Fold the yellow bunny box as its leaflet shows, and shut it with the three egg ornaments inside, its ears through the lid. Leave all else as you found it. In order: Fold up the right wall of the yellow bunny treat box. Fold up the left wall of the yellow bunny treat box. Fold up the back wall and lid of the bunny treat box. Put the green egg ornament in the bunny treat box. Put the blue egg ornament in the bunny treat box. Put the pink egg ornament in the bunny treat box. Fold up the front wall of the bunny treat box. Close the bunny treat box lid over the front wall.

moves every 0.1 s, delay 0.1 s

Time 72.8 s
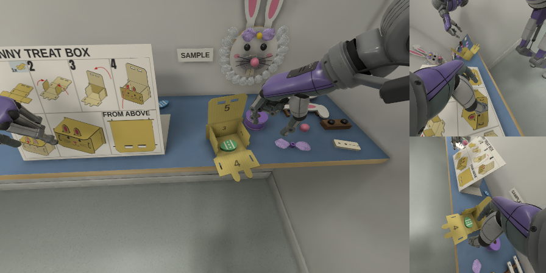C548 R538563308503600502415501553031t515515624i515578625m506543574r490540566e617540261 L410568299498598521400500491040t515491624i515415625m506456575r490460566e375535220 E501549

hold
hold
hold
hold
B501504500
B502509501
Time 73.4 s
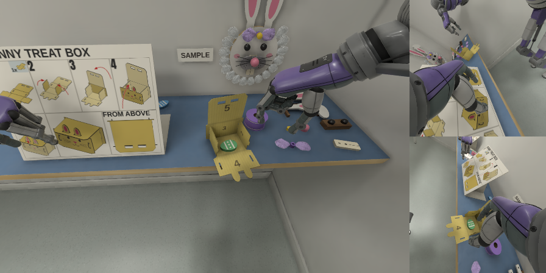C548 R539561307500600500411500545031t515515624i515578625m506543574r490540566e618539259 L410568299498598521400500491040t515491624i515415625m506456575r490460566e375535220 E501549

B503515502
B504519503
B505523503
B506526503
B507530503
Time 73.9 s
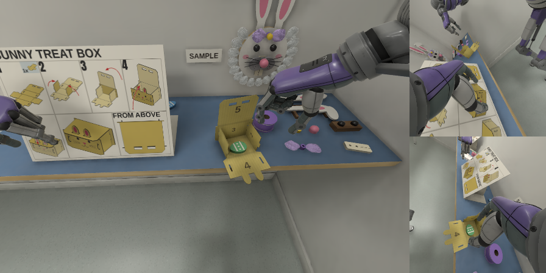C548 R539561307500600500411500545031t515515624i515578625m506543574r490540566e618539259 L410568299498598521400500491040t515491624i515415625m506456575r490460566e375535220 E501549

B508533504
B508536504
B508538504
B508539505
B509538505
